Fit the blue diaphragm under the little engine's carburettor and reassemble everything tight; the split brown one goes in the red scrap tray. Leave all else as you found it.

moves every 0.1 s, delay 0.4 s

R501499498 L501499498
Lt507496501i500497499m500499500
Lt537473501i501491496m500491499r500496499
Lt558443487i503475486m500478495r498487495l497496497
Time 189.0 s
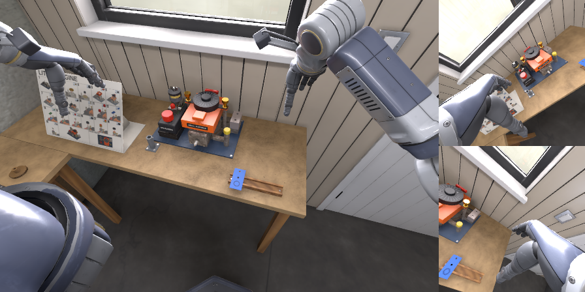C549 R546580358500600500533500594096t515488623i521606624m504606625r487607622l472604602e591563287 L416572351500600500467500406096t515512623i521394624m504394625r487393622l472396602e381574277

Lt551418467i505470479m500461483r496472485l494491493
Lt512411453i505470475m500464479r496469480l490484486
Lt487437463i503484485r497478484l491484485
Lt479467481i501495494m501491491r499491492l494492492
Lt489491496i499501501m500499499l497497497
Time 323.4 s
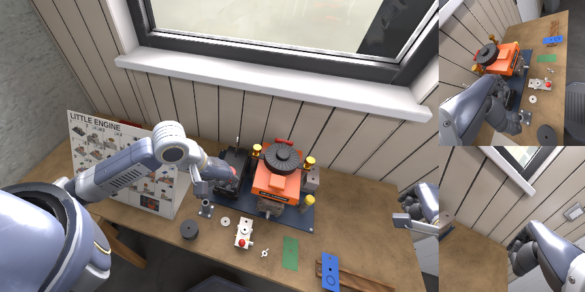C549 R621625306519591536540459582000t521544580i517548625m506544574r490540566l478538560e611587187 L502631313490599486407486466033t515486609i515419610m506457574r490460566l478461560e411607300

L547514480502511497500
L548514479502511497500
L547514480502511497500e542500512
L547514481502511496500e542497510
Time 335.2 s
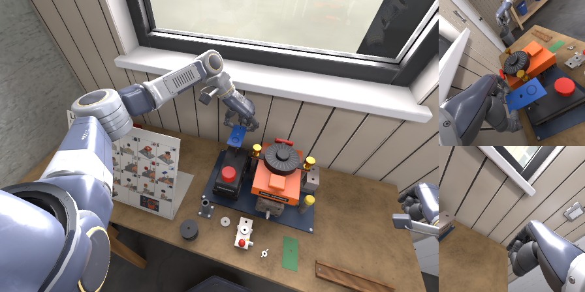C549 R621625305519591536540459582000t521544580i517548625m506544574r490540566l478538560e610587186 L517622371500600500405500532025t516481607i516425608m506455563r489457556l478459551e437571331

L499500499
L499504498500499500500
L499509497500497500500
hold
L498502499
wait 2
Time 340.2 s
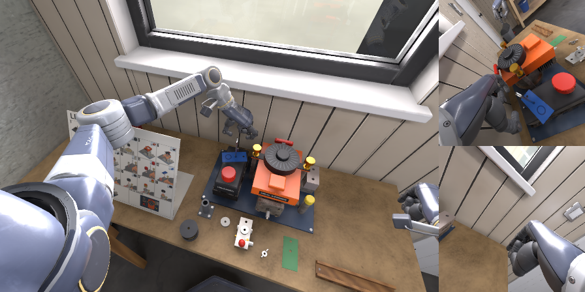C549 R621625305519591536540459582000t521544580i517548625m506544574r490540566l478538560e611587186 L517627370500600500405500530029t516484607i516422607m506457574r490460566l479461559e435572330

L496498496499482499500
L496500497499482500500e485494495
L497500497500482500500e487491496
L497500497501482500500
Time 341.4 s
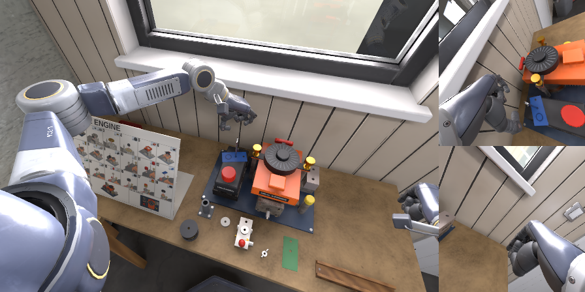C549 R621625305519591536540459582000t521544580i517548625m506544574r490540566l478538560e611586187 L514617368500600500408500460029t516484607i516422607m506457574r490460566l479461559e419559326

L496500497500481500500e505484501
L497500497500482500500
L497500496500482500500
L497500496500482500500
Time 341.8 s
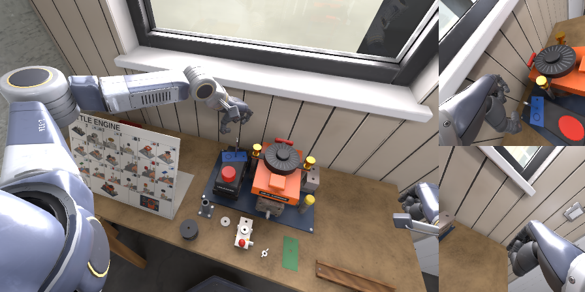C549 R621625306519591536540459582000t521544580i517548625m506544574r490540566l478538560e611586187 L512617367500600500423500437029t516484607i516422607m506457574r490460566l479461559e418553325

L497500497500481500500
L497500498500481500500e512496505
L497500497500482500500
L496500497500482500500
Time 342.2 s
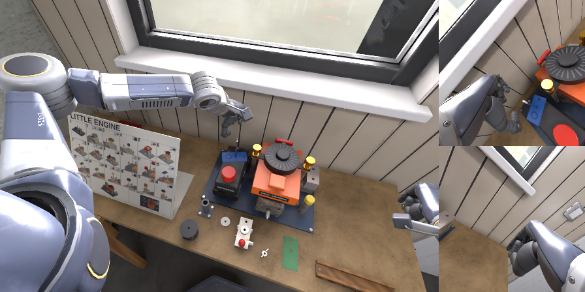C549 R621625306519591536540459582000t521544580i517548625m506544574r490540566l478538560e611587187 L511618366500600500443500418029t516484607i516422607m506457574r490460566l479461559e421549326

L496501497500482500500
L497500497500482500500e515498505
L497500497500483500500
L496500497500483500500
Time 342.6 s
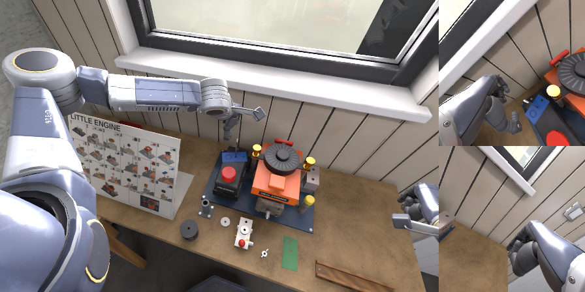C549 R621625306519591536540459582000t521544580i517548625m506544574r490540566l478538560e610587187 L510618365500600500468500405029t516484607i516422607m506457574r490460566l479461559e425549328

L497500497500488500500
L499500498
hold
hold
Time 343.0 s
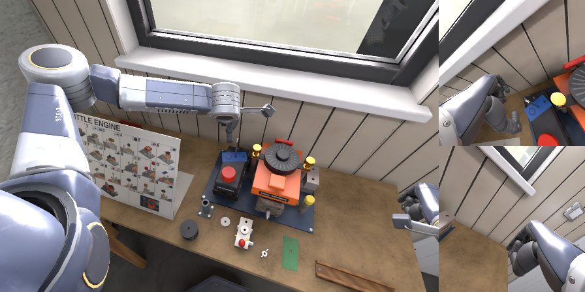C549 R621625306519591536540459582000t521544580i517548625m506544574r490540566l478538560e610587187 L509618364500600500494500400029t516484607i516422607m506457574r490460566l479461559e430549330

hold
hold
hold
L499511499500499500500
L498523499499499500500e505512503
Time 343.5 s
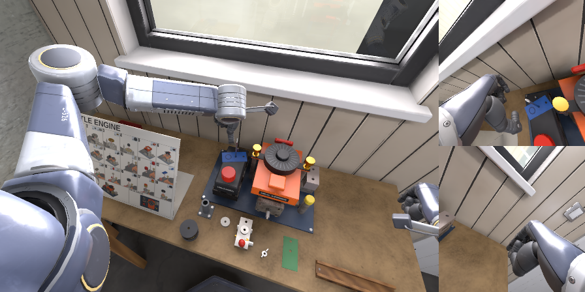C549 R621625306519591536540459582000t521544580i517548625m506544574r490540566l478538560e611587187 L508618364500600500501500400029t516484607i516422607m506457574r490460566l479461559e432549330

L499533499e505515503
L499540500e505521503
L499543499e506525503
L499541499e508524502
L499536498e506522501
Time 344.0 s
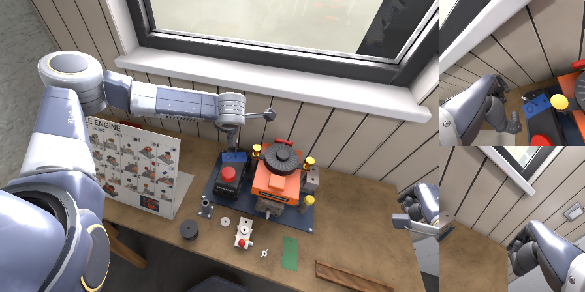C549 R621625306519591536540459582000t521544580i517548625m506544574r490540566l478538560e610587187 L508627364500600499502499400029t516484607i516422607m506457574r490460566l479461559e433553331

L499528499e504519500
L499520499e504512500
L499514499
L499507499
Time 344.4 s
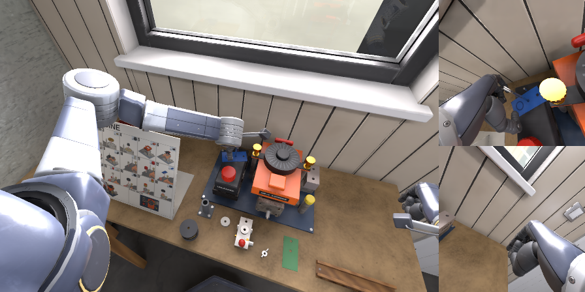C549 R621625306519591536540459582000t521544580i517548625m506544574r490540566l478538560e611586187 L508645364500600499502499400029t516484607i516422607m506457574r490460566l479461559e436563332

hold
hold
hold
hold
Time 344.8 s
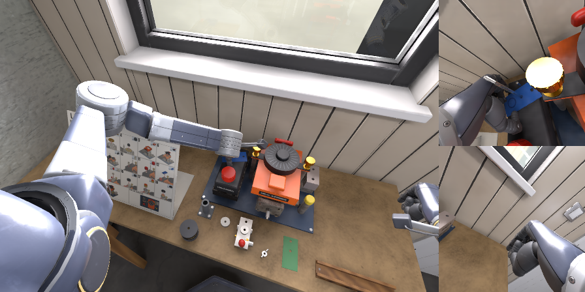C549 R621625306519591536540459582000t521544580i517548625m506544574r490540566l478538560e610587187 L508652364500600499502499400029t516484607i516422607m506457574r490460566l479461559e437567332

L499500500
L499502500
L499503499
L500504499
hold
L499504499i500500501
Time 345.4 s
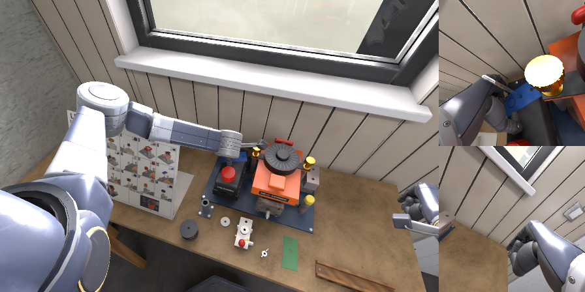C549 R621625306519591536540459582000t521544580i517548625m506544574r490540566l478538560e610587187 L508653364500600500502500400030t516484607i516422607m506457574r490460566l479461559e437568332

hold
Lt501501500
hold
Lt501495500i500505501
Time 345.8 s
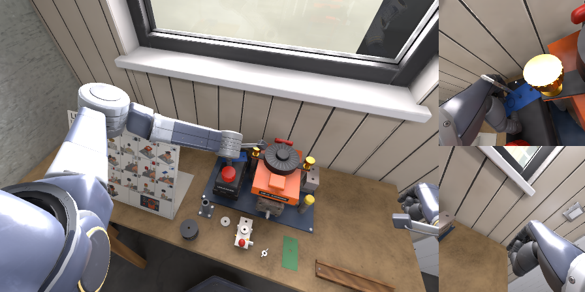C549 R621625306519591536540459582000t521544580i517548625m506544574r490540566l478538560e611587187 L508653364500600500502500400029t515484607i516422607m506457574r490460566l479461559e437568332

hold
L499503498
hold
Lt500497499i500504499m500500499r500500499
Lt501493498i501508498m500500497r500500497l500500497
Lt501489497i502512496l501500497
L499503498m500500497r500500497
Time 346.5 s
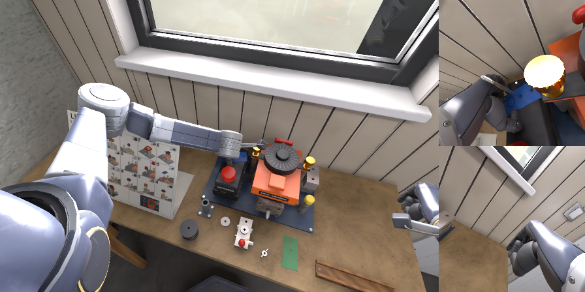C549 R621625306519591536540459582000t521544580i517548625m506544574r490540566l478538560e611587187 L508653364500600500502500400025t516481607i516425607m506457574r490460566l479461559e437568332

Lm500500497r500500497l501499498
Lm500500497l500500498
Lm500500497r500500497l500500498
Lm500500497r499500497l500500498
hold
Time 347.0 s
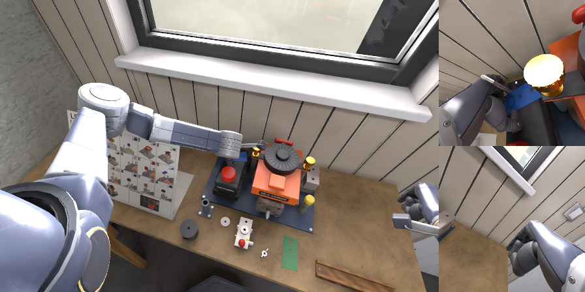C549 R621625306519591536540459582000t521544580i517548625m506544574r490540566l478538560e611587187 L508653364500600500502500400025t516481607i516425607m506457570r491460562l479460556e437568332

L499502498m500500497r500499498l500499498
L499499497
L499496497
L499493499m500499498r500499498l500499499
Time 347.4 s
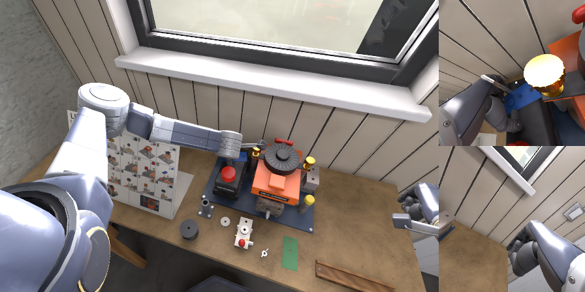C549 R621625306519591536540459582000t521544580i517548625m506544574r490540566l478538560e611587187 L508653364500600500502500400025t516481607i516425607m506457566r490460559l479460554e437568332

L499490499
L499490499
L499490499m500499499r499498499l500499499
L499490499
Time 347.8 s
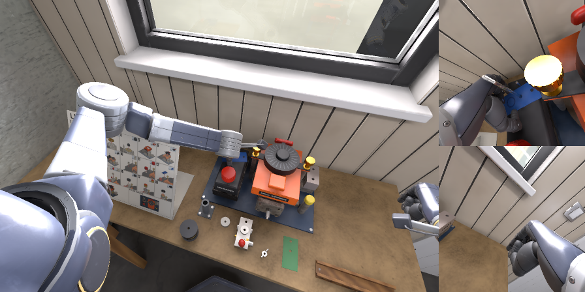C549 R621625306519591536540459582000t521544580i517548625m506544574r490540566l478538560e611587187 L508651363500600499502499400025t517481607i517425607m506456564r491459557l478459552e437567331

L499492500
hold
hold
L499500499
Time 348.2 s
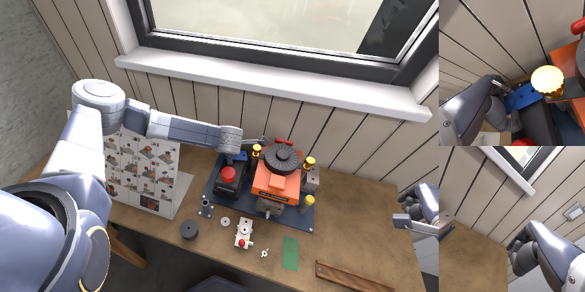C549 R621625306519591536540459582000t521544580i517548625m506544574r490540566l478538560e611587187 L508648363500600499502499400026t517481607i517425607m506455563r490457556l478458551e436566332

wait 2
L499499499501507500500e495496499
L499498499501515500500
L499498499500518500500
L499498498500518499500e488490497
L500497497500512499500
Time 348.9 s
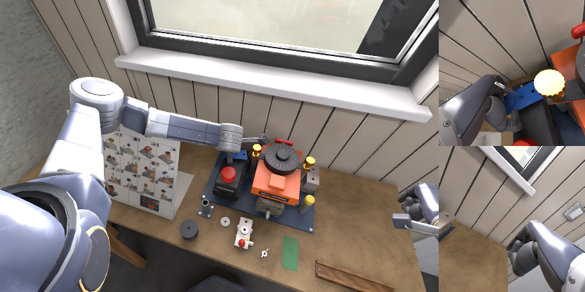C549 R621625306519591536540459582000t521544580i517548625m506544574r490540566l478538560e610587187 L508646364500600500501500400026t517481607i517425607m506455562r490457556l478458551e435564331

L500498495
L501499494500494500500
L501499494500486500500t500490497i502510497
L501499495500482500500t501494499i501505500
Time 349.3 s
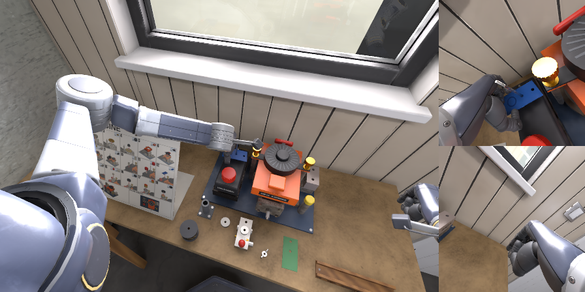C549 R621625305519591536540459582000t521544580i517548625m506544574r490540566l478538560e611587186 L508645364500600501476501403026t518480607i516425608m506455562r490457556l478458551e430560330

L501500496500482500500t500505502i499499504m500502512r500503510l501503509
L501500497500488500500t500504503i499500504
Lt500501502i500502503r500502509
hold
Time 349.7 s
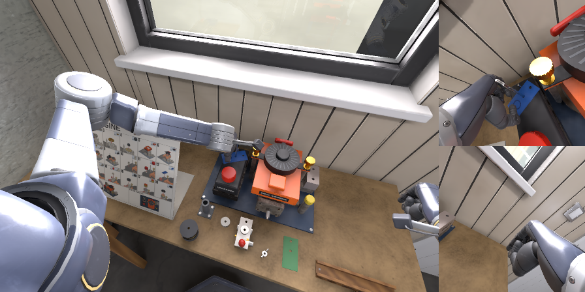C549 R621625306519591536540459582000t521544580i517548625m506544574r490540566l478538560e611587187 L509645362500600500488500401008t517469604i519437604m506455562r490457556l478458551e433563331

Lt500496500i500505500
Lt500495500i500505500
Lt500496500i500505500
Lt500497500i501505500
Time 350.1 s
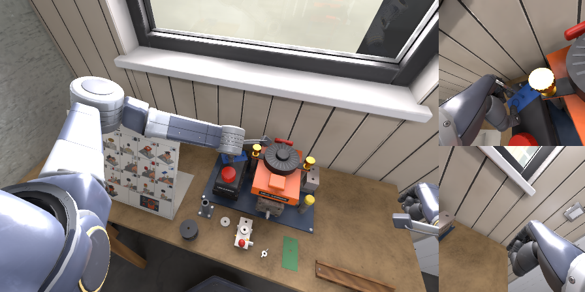C549 R621625306519591536540459582000t521544580i517548625m506544574r490540566l478538560e610587187 L509645361500600500502500400007t518470606i518439608m506457574r490460566l479461559e436565332

Lt500498500i501505500
Lt500498500
Lt500497500
Lt500505500i498489500
